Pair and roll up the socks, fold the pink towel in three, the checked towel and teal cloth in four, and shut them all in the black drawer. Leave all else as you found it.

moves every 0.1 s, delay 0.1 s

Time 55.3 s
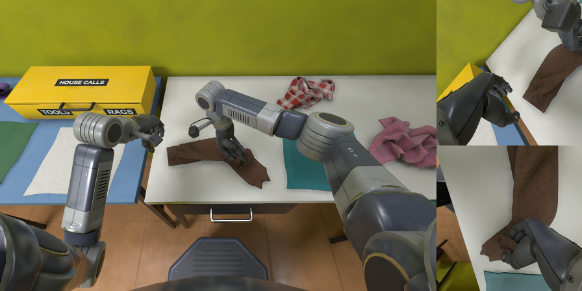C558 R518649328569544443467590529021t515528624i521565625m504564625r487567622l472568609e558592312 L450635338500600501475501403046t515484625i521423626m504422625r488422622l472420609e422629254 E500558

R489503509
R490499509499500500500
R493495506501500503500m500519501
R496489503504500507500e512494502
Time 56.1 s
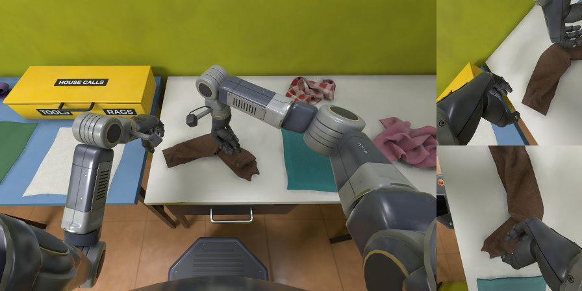C558 R513641332560562450452578540031t515528624i521565625m503583627r488566621l472568609e561588312 L450635337500600500475500403046t515484625i521423626m504422625r488422622l472420609e422629253 E500558

R504492497511500513500m501486498
R504494495511500513500
R505494495511500513500m500497499
R506495494511500514500
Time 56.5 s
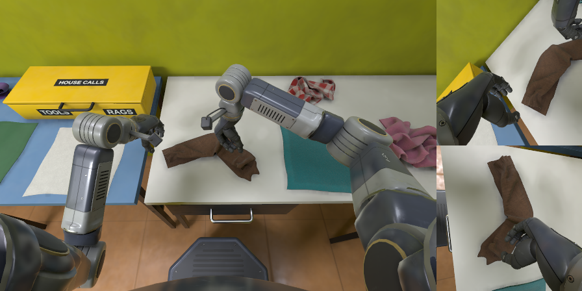C558 R514638332544582464437557553023t515528624i521565625m504566625r488566621l472568609e578594305 L450635337500600500475500403046t515484625i521423626m504422625r488422622l472420609e422629253 E500558

R507496493510500514500e530513476
R509496491510500513500
R510497491511500513500
R510497490511500513500
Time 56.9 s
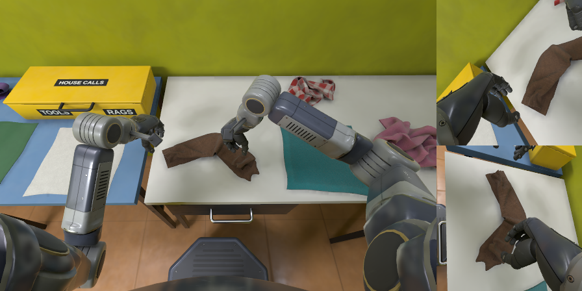C558 R516637329528593477428536560022t515528624i521565625m504566625r488566621l472568609e588598296 L450635337500600500475500403046t515484625i521423626m504422625r488422622l472420609e422629253 E500558

R511498489511500513500
R512498488510500513500
R511499489509500512500
R509499491507500509500
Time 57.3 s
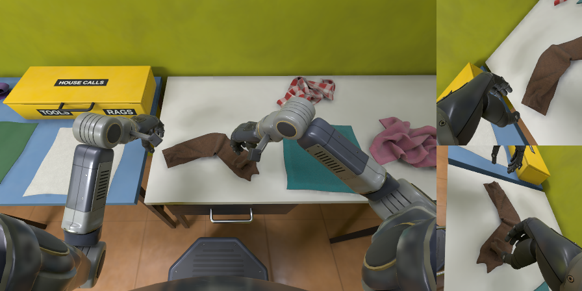C558 R521636325506600495423508564022t515528624i521565625m504566625r488566621l472568609e598610272 L449635337500600500475500403046t515484625i521423626m504422625r488422622l472420609e422629253 E500558

R506499493505500506500
R503500496503500503500
hold
hold
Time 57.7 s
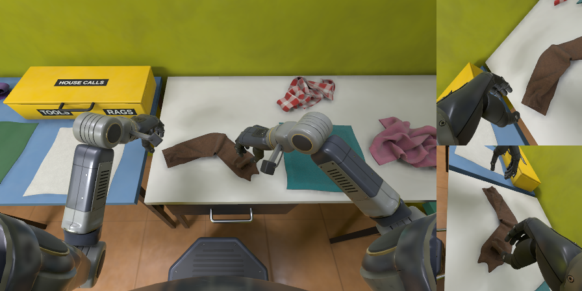C558 R522636324500600500423500564022t515528624i521565625m504566625r488566621l472568609e599613264 L450635337500600500475500403046t515484625i521423626m504422625r488422622l472420609e422629253 E500558

R501503498500501501500t500495500i500505500m500505500r500505500l500505500
R503506496501503502500t500492500i500508500m500508500r500508500l500508500
R504509495503505503500e500507478
R504512495504506503500m500503500r500503500e498508472
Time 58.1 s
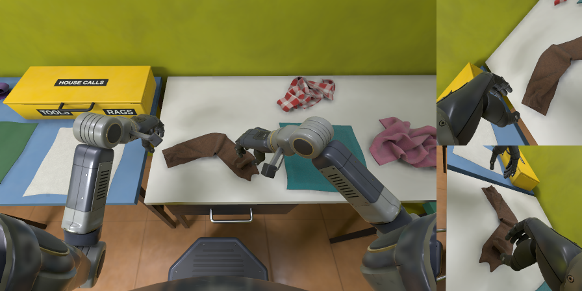C558 R523638323498600501425498566034t515523624i521571625m504572625r487572622l472574609e599614260 L450635337500600500475500403046t515484625i521423626m504422625r488422622l472420609e422629253 E500558

R503514495504506504500e495509469
R503514495504506504500
R502514496503505503500
R501514498502503502500
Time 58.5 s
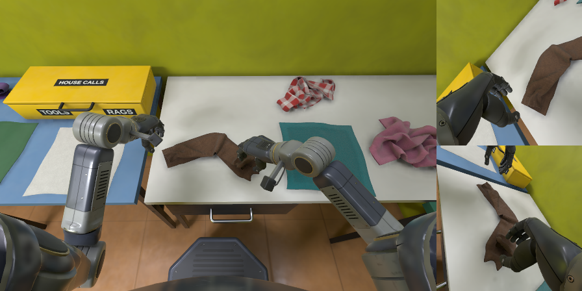C558 R524645322492599508432489573038t515521624i521573625m504573625r487574622l472575609e597618245 L450635337500600500475500403046t515484625i521423626m504422625r488422622l472420609e422629253 E500558

R502515498
R502515498
R501514498
R501511498
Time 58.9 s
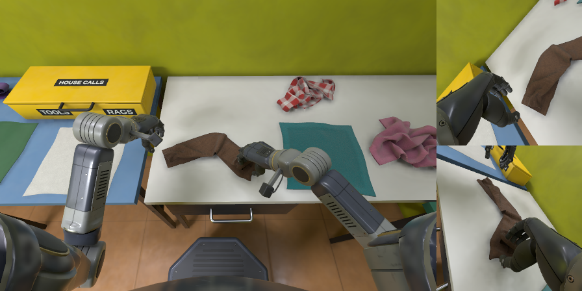C558 R525651321492599509433488574038t515520624i521573625m504573625r487574622l472575609e598617241 L450635337500600500475500403046t515484625i521423626m504422625r488422622l472420609e422629253 E500558

R501507498
R501505498
R500503499
hold
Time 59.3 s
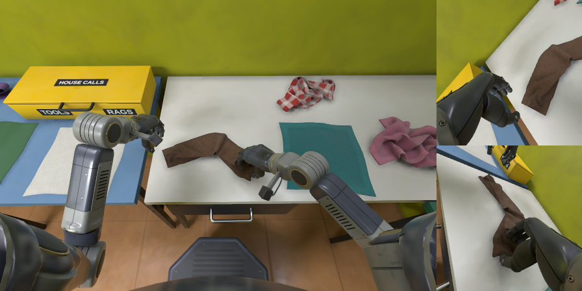C558 R525653321492599509433488573038t515521624i521573625m504573625r487574622l472575609e598617241 L450635337500600501475500403046t515484625i521423626m504422625r488422622l472420609e422629253 E500558

hold
Rt500505500i500495500m500495500r500495500l500495500
hold
Ri500495500m500495500r500495500l500495500
Rt500504500i500495500m500495500r500495500l500495500
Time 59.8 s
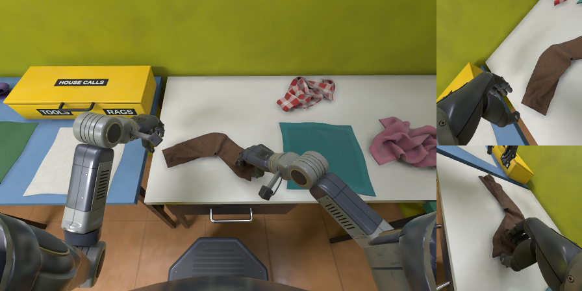C558 R525653321492599509433488573030t515524624i521569625m504569625r487569622l472571609e598617241 L450635337500600500475500403046t515484625i521423626m504422625r488422622l472420609e422629253 E500558

Ri500495500m500495500r500495500l500495500
Rt500504500i500495500m500495500r500495500l501494500
Rt500504500i500495500m500495500r500495500l501494500
Rt500504500i500495500m500495500r500495500l500494500
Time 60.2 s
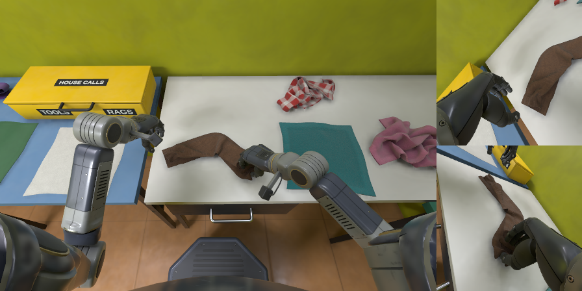C558 R525654321492599509433488573020t515527624i521563625m504563625r487563622l473563609e598617241 L450635337500600500475500403046t515484625i521423626m504422625r488422622l472420609e422629253 E500558

Rt500504500i500495500m500495500r500495500l500494500
Rt500504500i500494500m500495500r500495500l500494500
Rt500505500i500494500m500495500r500495500l500494500
Rt500505500i500494500m500495500r500495500l500494500
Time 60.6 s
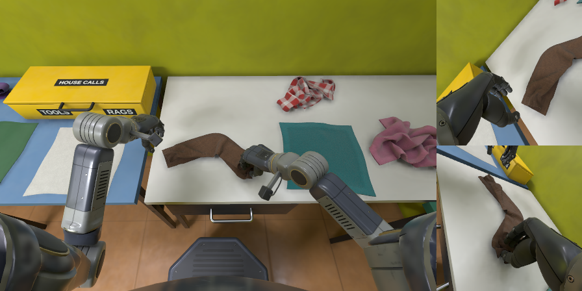C558 R525653321492599509433488573010t515532624i521557626m504557625r487556622l472556610e598617241 L450635337500600500475500403046t515484625i521423626m504422625r488422622l472420609e422629253 E500558

Rt500505500i500493499m500495500r500495500l500494500
Rt500506500i500493499m500495500r500495500l500495500
Rt500506500i500494499m500495500r500494500
Rt500507500i499495499m500495500
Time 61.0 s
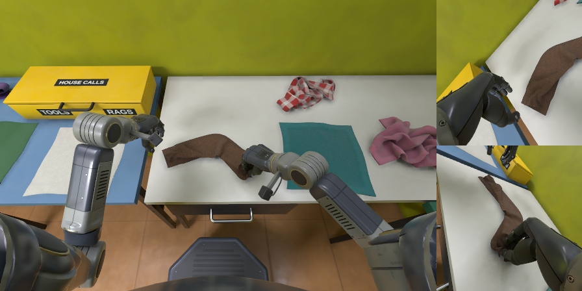C558 R525653321492599509433487573001t515535625i522551626m504552626r487550622l472549610e598617241 L450635337500600500475500403046t515484625i521423626m504422625r488422622l472420609e422629253 E500558

Rt500509499m500494499
Rt500513496i499494498m500497498
Rt503529488i498485494m501492496
Rt505542477i497476488m501488493
Rt506544474i495475487m501487493
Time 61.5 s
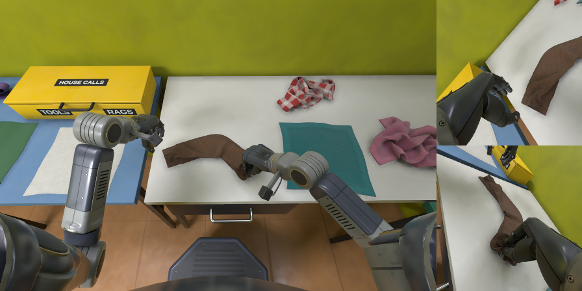C558 R525653321492599509433488573000t515542624i524548625m505550626r487547622l472549610e598617241 L450635337500600500475500403046t515484625i521423626m504422625r488422622l472420609e422629253 E500558

Rt506536477i495479488
hold
R501502499i496479488m501487493
Rm501487493
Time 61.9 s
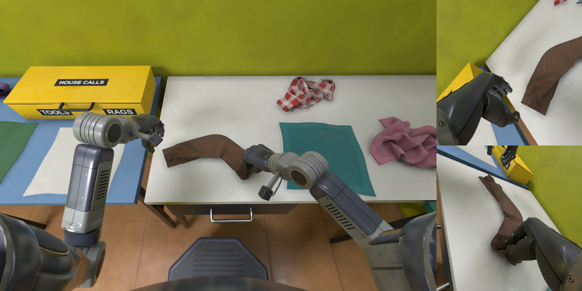C558 R525653321492599509433488573000t513549622i521546624m504550625r487547622l472549610e598617241 L450635337500600500475500403046t515484625i521423626m504422625r488422622l472420609e422629253 E500558

hold
Rt508532479
hold
Rm502487493
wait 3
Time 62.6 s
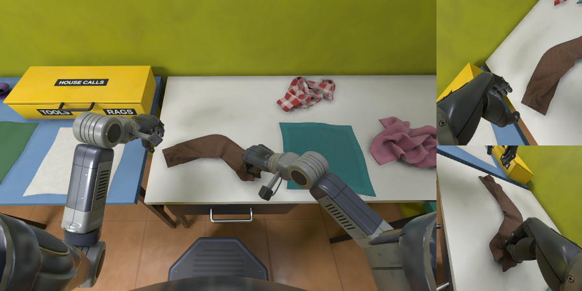C558 R525653321492599509433488573000t513550621i521545624m503549625r487547622l472549610e598617241 L450635337500600501475500403046t515484625i521423626m504422625r488422622l472420609e422629253 E500558

R500498499498500498500
R500494500497500497500t508532479
R498490502496500496500
R496486503495500495500
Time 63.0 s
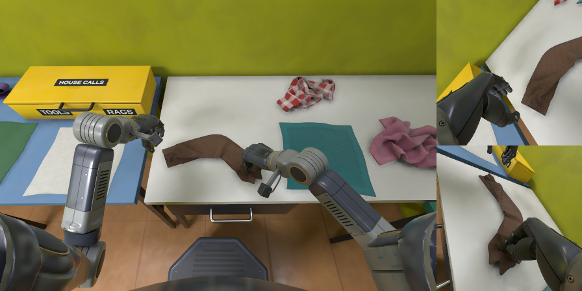C558 R525651322496600505433493574000t513550621i521546624m503549625r487547622l472549610e597618245 L450635337500600500475500403046t515484625i521423626m504422625r488422622l472420609e422629253 E500558

R495486504494500495500
R494487505494500494500e488505531
R493488507493500493500
R491489508492499493500
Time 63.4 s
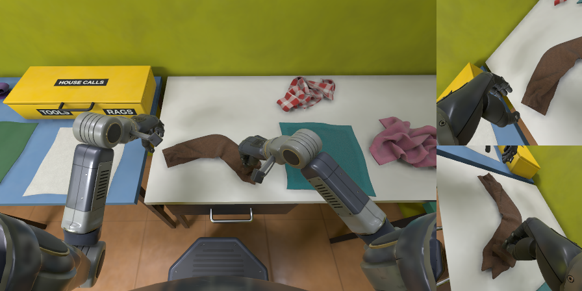C558 R523646324505600495433507574000t513550621i521546624m503549625r487547622l472549610e592620259 L450635337500600501475500403046t515484625i521423626m504422625r488422622l472420609e422629253 E500558

R490491510492499493500t502492503i500505502m501501500r500504500l501504500
R489492511493499493500t501492502
R488494511493499493500i501504501m501501500r500503500
R488496511493499493500t501498500i501500500
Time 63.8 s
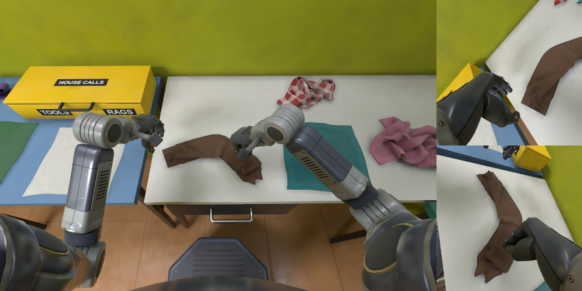C558 R518642328515597483433523571000t512547622i522549625m503551626r487551622l473552610e589614279 L450635337500600500475500403046t515484625i521423626m504422625r488422622l472420609e422629253 E500558

R488499512492500492500t501499500
R489501512492500492500t501498500i501502501
R488502512492499492500t500498500m499500500
R488502512492499492500
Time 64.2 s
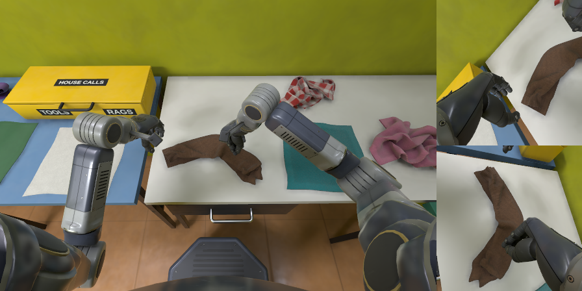C558 R514642333527592471437540566000t513547621i523549625m503551626r487551622l473553610e581606294 L450635337500600500475500403046t515484625i521423626m504422625r488422622l472420609e422629253 E500558

R489503511493499492500
R490504510493499493500
R490505510494499494500
R491506509495500494500t500498500i501501500m500501500
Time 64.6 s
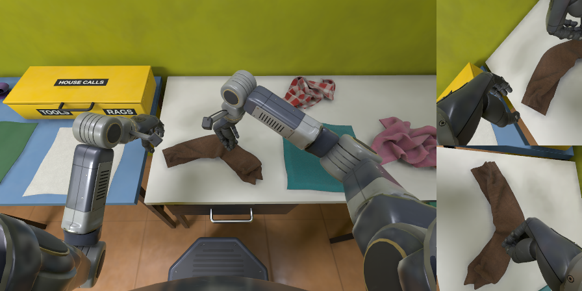C558 R510643338537585462440552561000t513547621i523549625m503551626r487551622l473553610e574602302 L450635337500600500475500403046t515484625i521423626m504422625r488422622l472420609e422629253 E500558

R492508508495500495500
R493510508496499496500
R494511507497499497500
R495511504497499497500
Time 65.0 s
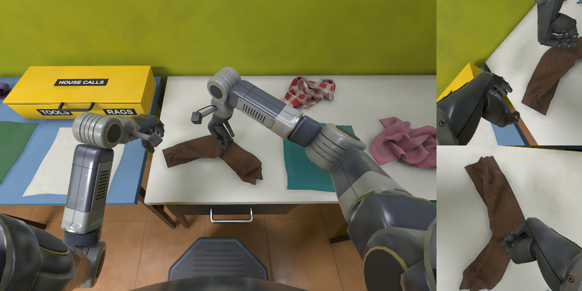C558 R507647341543579457444561556000t513546621i524550625m503551626r487551622l473553610e565598307 L450635337500600500475500403046t515484625i521423626m504422625r488422622l472420609e422629253 E500558

R497508503498500498500
R498505502499500498500
Rt500505499i499493498m501495499r500496500l500496500
Rt503520491i496484493m501491496
